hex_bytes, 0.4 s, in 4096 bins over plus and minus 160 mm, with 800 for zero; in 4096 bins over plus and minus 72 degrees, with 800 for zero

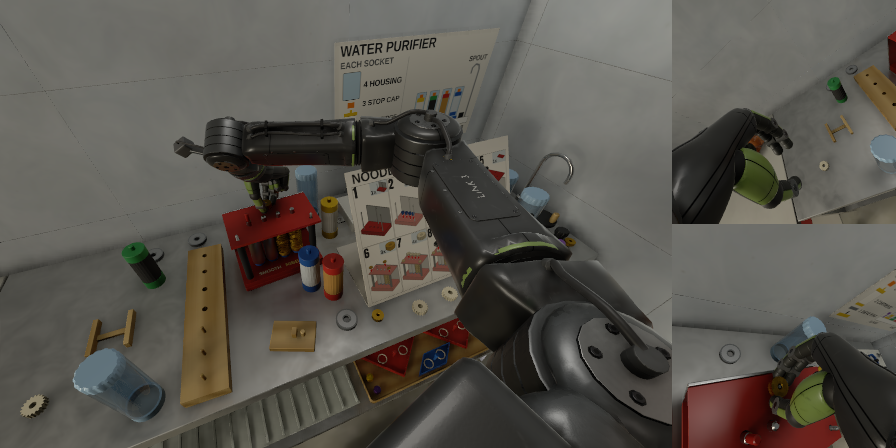R -156 413 507, -1 100 -1, 24 1 97, 18, tips 14 29 124, 24 62 125, 6 61 124, -10 42 56, -22 41 51. L -443 220 86, 0 100 1, 45 1 -89, 35, tips 15 -22 124, 24 -72 126, 6 -72 125, -10 -40 66, -21 -39 60. Base. Head -37 43. Camera 1401, 0 69 73, 100 0 0

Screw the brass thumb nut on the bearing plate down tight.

7F87FA7FF7F37FFBE1F988008008008008008008008008008058167F67F98107F27F67FF803800800800A1F800800800800800800800800800800800800800800800800800800800800
